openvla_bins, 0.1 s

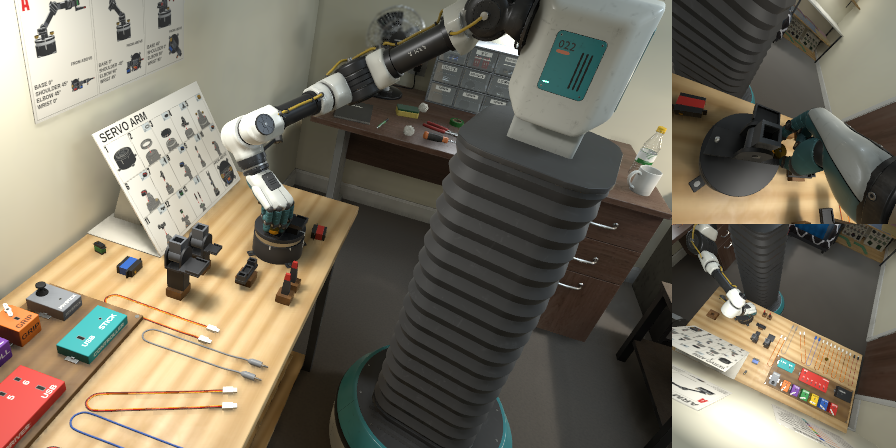R -142 7 1154, -17 82 54, 81 43 -40, 2, tips 3 35 124, 27 59 126, 7 45 69, -10 41 62, -21 41 56. Base. Camera 758, 17 -82 -55

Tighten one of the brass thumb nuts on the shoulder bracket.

128 128 128 128 128 128 0 129 128 128 128 128 128 128 128 128 128 128 128 128 128 128 128 128 128
